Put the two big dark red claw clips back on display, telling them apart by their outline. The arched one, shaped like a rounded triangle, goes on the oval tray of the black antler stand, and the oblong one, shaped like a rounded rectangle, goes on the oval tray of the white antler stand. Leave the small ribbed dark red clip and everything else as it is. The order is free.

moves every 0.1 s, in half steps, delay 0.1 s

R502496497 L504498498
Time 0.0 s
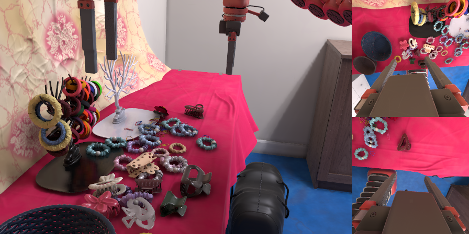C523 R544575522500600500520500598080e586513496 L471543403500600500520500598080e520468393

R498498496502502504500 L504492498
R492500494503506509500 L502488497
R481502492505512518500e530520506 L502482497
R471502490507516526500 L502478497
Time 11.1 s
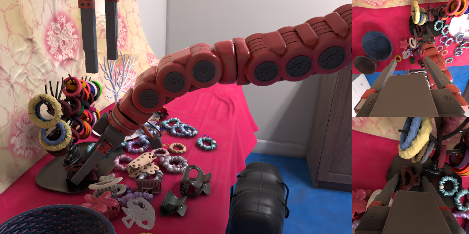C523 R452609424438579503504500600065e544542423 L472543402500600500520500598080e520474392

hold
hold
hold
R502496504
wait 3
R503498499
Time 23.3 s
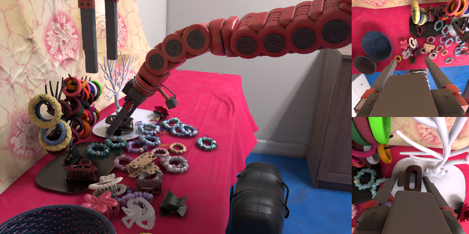C523 R463608483448584517530500595074e544537453 L472543402500600500520500598080e521474392

R514482497
R523464494
R538438490
R552416484500500500507
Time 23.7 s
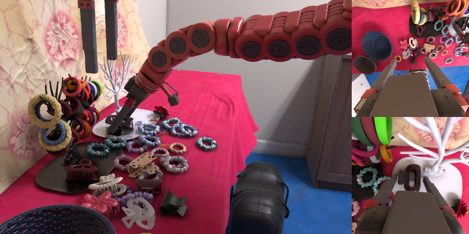C523 R466604483448584517530500595074e549539454 L472543402500600500520500598080e520474392

R561404478
R563404475
R554422476498498499500
R544442484e533486537 Le497500498
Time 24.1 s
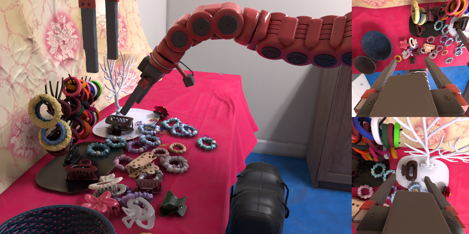C523 R475590480447583518531499595080e559538461 L472543402500600500520500598080e520474392

R528466490e516496523 L503498499e498500499
L503498499e498502499
Le494506498
hold
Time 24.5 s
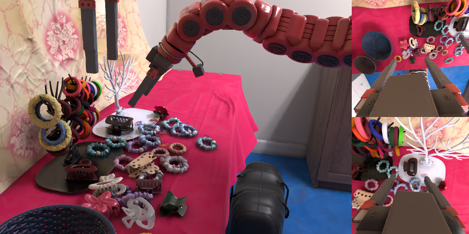C523 R479585478448584517530500595080e564537466 L472543402500600500520500598080e521474392

R503496499 L504498498
hold
R501496498
hold
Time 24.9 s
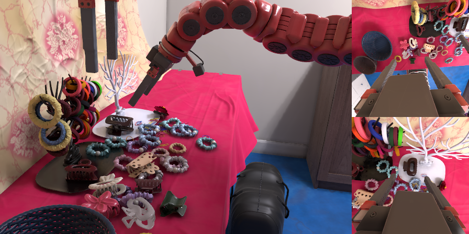C523 R479585478448584516530500595080e564536466 L472543402500600500520500598080e520475392

hold
hold
hold
hold
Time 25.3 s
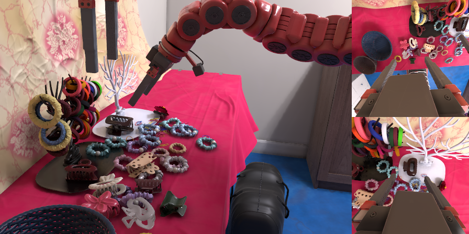C523 R479585478448584516530500595080e564536466 L472543402500600500520500598080e520475392

hold
hold
hold
hold
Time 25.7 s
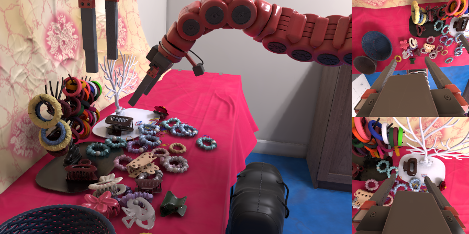C523 R479585478448584516530500595080e564536466 L472543402500600500520500598080e520475392

done
